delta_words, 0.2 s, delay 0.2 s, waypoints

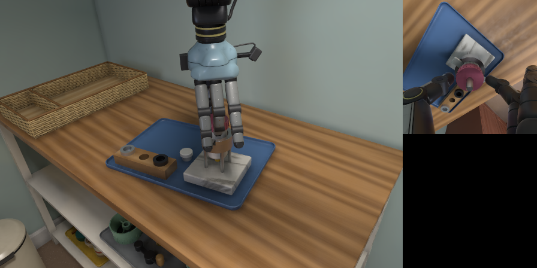R 9 336 609, 0 100 0, 11 0 -99, 63, tips 0 -44 176, 30 113 167, 0 42 178, -30 103 173. Base. Camera 504, -3 53 85, 100 6 0

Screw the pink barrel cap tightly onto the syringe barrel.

R right 1 near 1 ccw 10 open 4t500498500i500509493m500501500r500520486 B501500500
